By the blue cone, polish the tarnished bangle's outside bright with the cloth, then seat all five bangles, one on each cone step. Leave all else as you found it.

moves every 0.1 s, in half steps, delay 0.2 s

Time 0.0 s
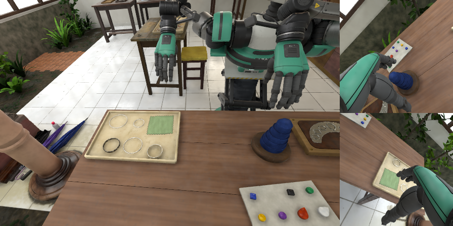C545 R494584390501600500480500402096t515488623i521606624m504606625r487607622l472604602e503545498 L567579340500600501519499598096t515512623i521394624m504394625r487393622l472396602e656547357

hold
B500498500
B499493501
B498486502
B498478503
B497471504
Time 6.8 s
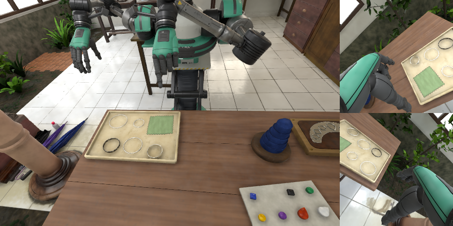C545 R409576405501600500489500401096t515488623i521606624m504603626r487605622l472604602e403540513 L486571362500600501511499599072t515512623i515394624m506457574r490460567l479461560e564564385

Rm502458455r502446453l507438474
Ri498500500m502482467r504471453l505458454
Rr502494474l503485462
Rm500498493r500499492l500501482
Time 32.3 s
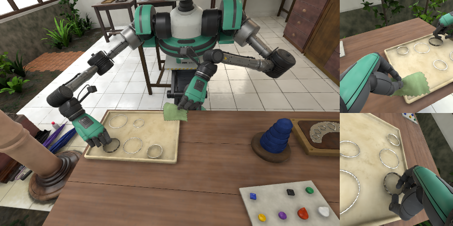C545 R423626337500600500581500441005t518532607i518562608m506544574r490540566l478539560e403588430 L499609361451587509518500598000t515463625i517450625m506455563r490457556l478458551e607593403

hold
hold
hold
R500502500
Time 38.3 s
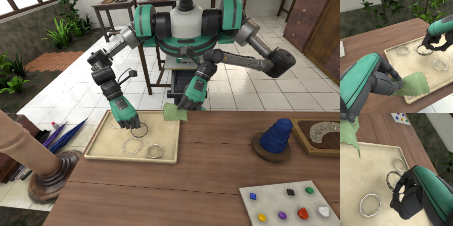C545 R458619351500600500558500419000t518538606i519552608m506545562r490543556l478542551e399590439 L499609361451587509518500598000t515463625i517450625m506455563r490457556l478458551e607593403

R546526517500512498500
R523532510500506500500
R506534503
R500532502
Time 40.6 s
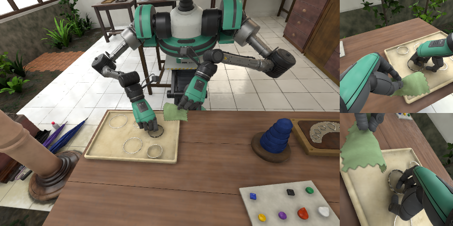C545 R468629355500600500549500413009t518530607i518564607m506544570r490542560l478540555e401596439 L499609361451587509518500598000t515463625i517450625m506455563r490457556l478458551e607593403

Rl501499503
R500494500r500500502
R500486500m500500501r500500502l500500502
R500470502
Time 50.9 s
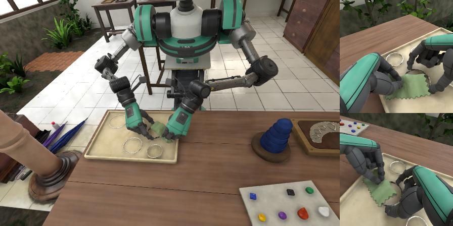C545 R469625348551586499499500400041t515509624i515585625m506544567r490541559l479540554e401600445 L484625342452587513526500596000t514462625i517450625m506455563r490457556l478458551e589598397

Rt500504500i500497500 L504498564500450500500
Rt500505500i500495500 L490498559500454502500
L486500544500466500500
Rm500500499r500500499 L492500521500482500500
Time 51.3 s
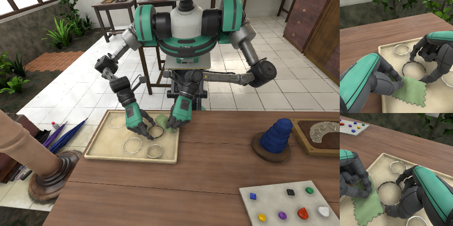C545 R469625348550586499499500400041t516509624i515585625m506544569r490541561l478541555e401600445 L485625354450586497493500600000t514462625i517450625m506455563r490457556l478458551e589604401

Rt500505500
L500500500
hold
Ri501496500
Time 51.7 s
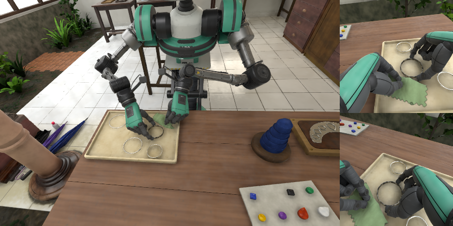C545 R469625348550586499499500400040t516509624i515585625m506544568r490541560l478541555e401600445 L484625356450586493485500599000t514462625i517450625m506455563r490457556l478458551e586606401

Rt500504500m500500501
Rr500500501
L496500496e497492494
Ri500496500l501499500 L491500495
L489500493
L489500495
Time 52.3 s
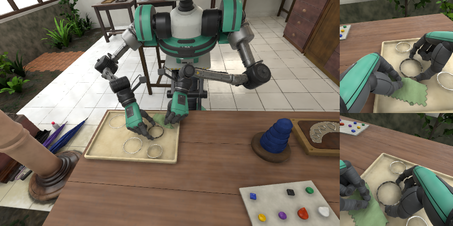C545 R469625348550586499499500400040t516509624i515585625m506544569r490541561l478540555e401600445 L484625356450586493485500599000t514462625i517450625m506455563r490457556l478458551e585605400

L491498495
L491498493
L491500493
L491500495
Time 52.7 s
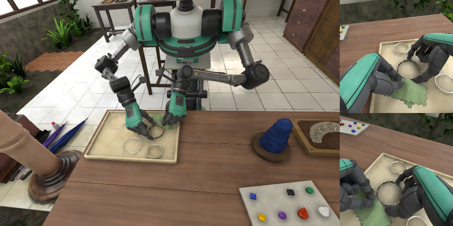C545 R469625348550586499499500400040t516509624i515585625m506544569r491541561l479540555e401600445 L482625355450586493485500599000t514462625i517450625m506455563r490457556l478458551e583605400

L491500495
L502500502
hold
hold
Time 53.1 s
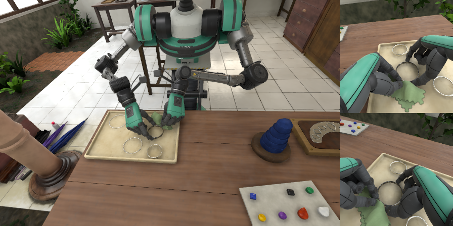C545 R469625348550586499499500400041t516509624i515585625m506544569r491541561l479540555e401600445 L481625354450587493485500599000t514462625i517450625m506455563r490457556l478458551e582605400

hold
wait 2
L487502509500488500500t502487496i502512496
Rt499505500i500495500 L481504512500482498500t501491497i501508497
L499506490502506498500m500500501r500500501l500501501
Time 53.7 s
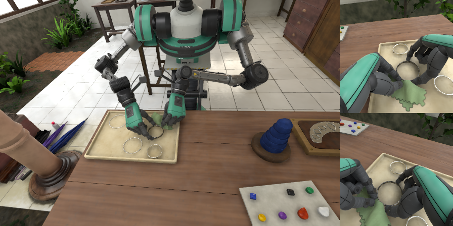C545 R469625348550586499499500400041t516509624i515585625m506544569r491541561l479540555e401600445 L481625354450586492484500599000t514462625i517450625m506455563r490457556l478458551e581605400

R500500500 L524506457502538498500t502490497i502508497m500500502
Rr499500499 L527506429502564498500t502488496i501508497m500500501
Rt500505500i501494500m500500499 L508504417500576500500t503487496i501505498
Rl500501499 L477506416500578500500t504485495i501505498m500500499r500500499l501499500
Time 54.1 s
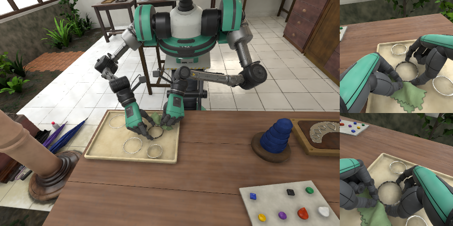C545 R469625348550586499499500400040t515510624i515586625m506544569r490541561l479540555e401600445 L481625351451587499496499600000t513463625i518456623m506455564r490457557l478459552e586602399

Rr500500499 L461506432500568502500t504483495i501506498l501499499
L486504483500516502500t505483495i501507497e486502497
L526502536498460502500i501509496e533534527
Ri500495500 L536502573498428500500
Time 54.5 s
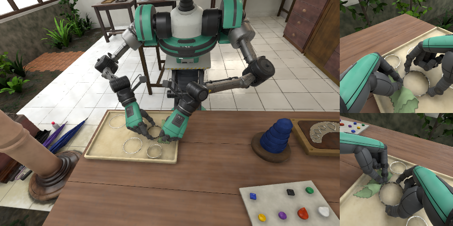C545 R469625348550586499499500400040t515509624i515585625m506544568r490541560l479540554e401600445 L478625337456587523544499590000t511462624i518456623m506455563r490457556l478458551e582596394

L517502585498420502500
Rt500505500 L486502578498426502500
Ri500496500 L470500559500442502500t506486496
L489500513500486500500
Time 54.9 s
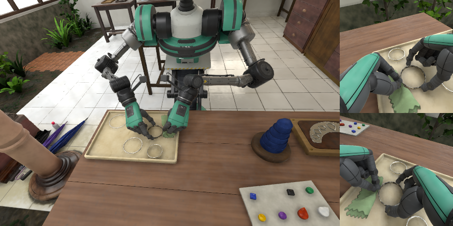C545 R470625348550586499499500400040t515509624i515585625m506544568r490541560l479541554e401600445 L481625352450587496491500600000t510460624i518456623m506455563r490457556l478458551e583606401

Rr500500501l500500501 L521502466500532498500e542478494
Rt499505500m500500501 L527504431502562498500e559458484
L508504419502574498500t506485495
L478506418502578500500
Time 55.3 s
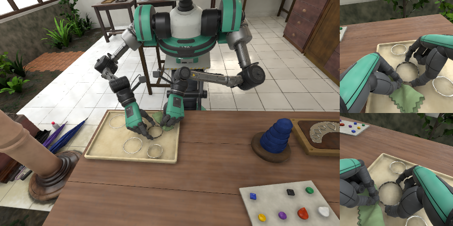C545 R469625348551586499499500400040t516509624i515585625m506544568r490541560l478540555e401600445 L482625350451587498497500600000t510461625i518456623m506455563r490457556l478458551e585603399

L461504432500568502500i501508496
L490504481498516502500
L528504535498460500500
Rt499506500i500495500 L536502575498428500500
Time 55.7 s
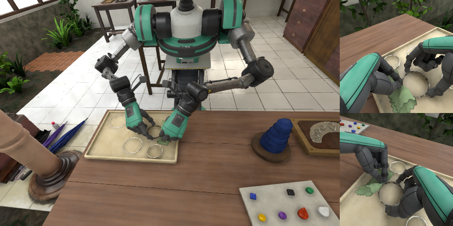C545 R469625348550586499499500400041t515509624i515585625m506544569r490541561l478540555e401600445 L478625337456587523543498590000t510460624i519456623m506455563r490457556l478458551e582596394

Rt499508499i500494500m500500499r500500499l501500499 L517502587498422502500
Rt500507500 L484502578498428502500e459538514
Rm500500498 L468500560500442502500
Rt500504500i501495500m500500499 L489500513500486500500
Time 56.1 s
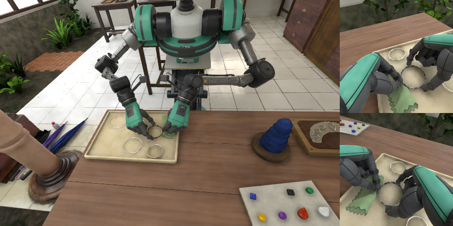C545 R470625348550586499499500400040t515510624i515585625m506544568r490541560l479540555e401600445 L482625350450587499497500600000t510458623i520455624m506455563r490457556l478458551e584604400

Ri501496500 L521502468502532498500
Rt499504500m500500502r500500501l500500501 L527502431502562498500
Rt499503500 L508504419502576500500
Rt500503500 L478504418500578500500
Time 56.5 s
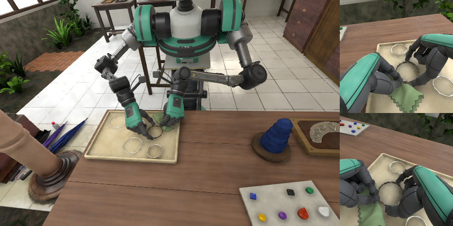C545 R469625348551586499499500400040t515510624i515586625m506544567r490541560l479540554e401600445 L482625351451587499496499600000t510458624i520456623m506455563r490457556l478458551e586602399

Rm500500501r500500501 L461504430500568502500
L488504481498518502500e491482489
L528502533498462502500
Rt499505500 L538502573498430500500
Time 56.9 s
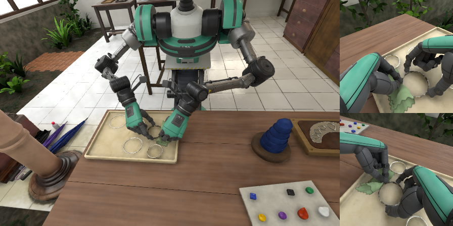C545 R469625348550586499499500400041t515509624i515586625m506544569r490541561l478540555e401600445 L478625337456587523544498590000t510458624i520456623m506455563r490457556l478458551e582595394

Rt499507500 L519502585500422502500
Ri499495500m500500499r500500499 L486502578500426502500
R498502498500496500500t501505500i500495500 L466500564500438500500
R499502494500474500500 L481498530500472500500
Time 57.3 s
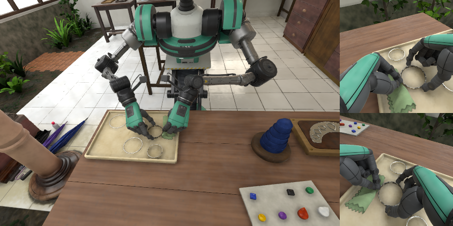C545 R470625348550586499499500400040t515509624i515585625m506544569r490541562l478540555e401600445 L483625350450587500498499600000t510457623i520456623m506455563r490457556l478458551e585603399

R501502492502446500500 L511500491500506500500e518492496
R505502487502420500500t499504500i500496501 L527500467500528500500
R509502485500406500500 L522500462500536500500t506491497i499508496
R511502487500408498500t498505500i500495500 L511502455500542500500t506492498i499507497
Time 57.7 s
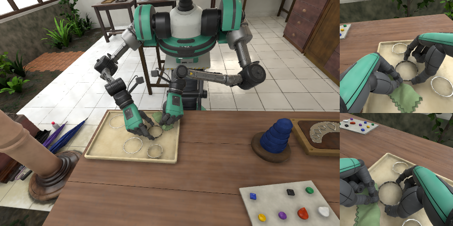C545 R469625347547586517532501405040t516509624i515585625m506544568r490541561l478540555e404599438 L481625352451587495488500599000t510457623i520456623m506455563r490457556l478458551e584603399

R509500491500422498500t499509500i501492500 L505502451500546500500t507493499i500506498
R508500495500450500500m500500499r500500499l500500499 L513498471t508491498i501506498
Ri501492500 L521496494500502500500t508489497i502507497
L517496508t508487496i502508496
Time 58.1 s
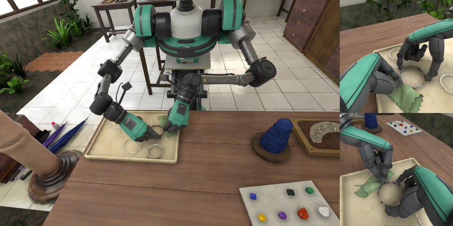C545 R470625346534586537574499433040t516510625i515585625m506544568r490541561l478540555e416597422 L483625345451587508514499599000t508459624i518457623m506455563r490457556l478458551e589598398

Lt507489496
Rm500500499 L500500502500498500500
R498502500r500501499l501500499
hold
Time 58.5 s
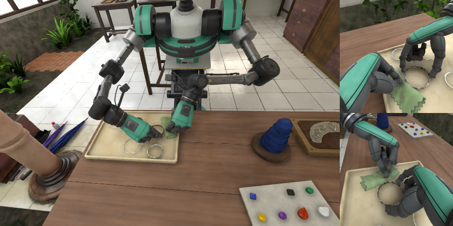C545 R471625346532586539577500436039t516510625i516585626m506544567r490541560l478540554e417596421 L486624345451587506512500599000t508455623i518457623m506455563r490457556l478458551e591599398

Rm500500499
L500498500
R500504500t500504500i500496500 L502496504500498500500
R500506500t500501500i500499500m500500501 L505490510500494500500
R498506500500504502500t500499500i500501500 L505488512500492500500
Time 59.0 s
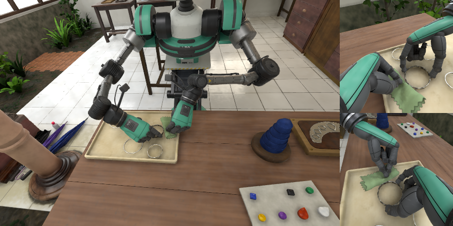C545 R470625346532586539577500436039t515510625i516585626m506544566r490542559l479540554e416596421 L486624345451587506511499599000t508455622i518458622m506455563r490457556l478458551e591599398

R498502502500510502500t499499500i500501500 L505488506
R496498502500524500500t499498500i500502500 L502492498500500500500e504490498
R494498505500544500500t500497500i500502500 L501496492500506500500e504488496
R491500507498566502500t500492500i500507500m500500502r500500502l500500502 L499498486500510500500t508493499i500502500m500499499r499499499l500500499
